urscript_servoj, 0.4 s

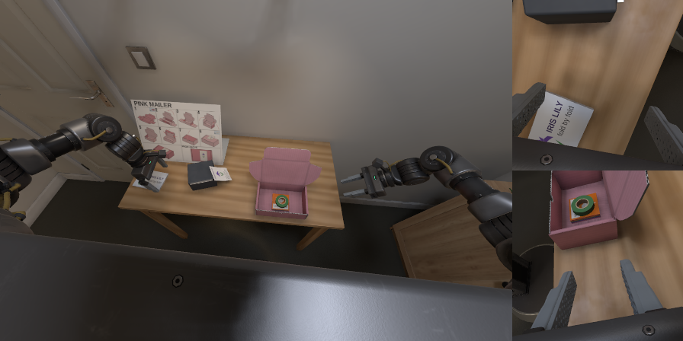R joints 42 50 -50 72 -74 22 8, 484 -313 924, -2 75 -66, 100 3 0, 50. L joints 56 61 -74 90 -72 -11 28, 465 451 908, 3 -11 -99, -100 -7 -3, 110. Torso joints 876. Base. Head 6 57. Camera 120 7 1558, 54 6 -84, 10 -99 0
servoj([0.7297, 0.8717, -0.8733, 1.2644, -1.2889, 0.3762, 0.1342]) # right
rq_move(140) # right
servoj([0.9825, 1.0611, -1.2852, 1.5670, -1.2507, -0.1894, 0.4859]) # left
rq_move(0) # left
set_torso([0.876])
set_base([0.000, 0.000, 0.0000])
set_head([0.1033, 0.9948])

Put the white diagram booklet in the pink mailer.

servoj([0.7303, 0.8704, -0.8749, 1.2606, -1.2890, 0.3772, 0.1314]) # right
servoj([1.0502, 0.9526, -1.4333, 1.0659, -1.1635, -0.1513, -0.0015]) # left
set_base([0.000, 0.000, -0.0002])
set_head([0.1004, 0.9942])
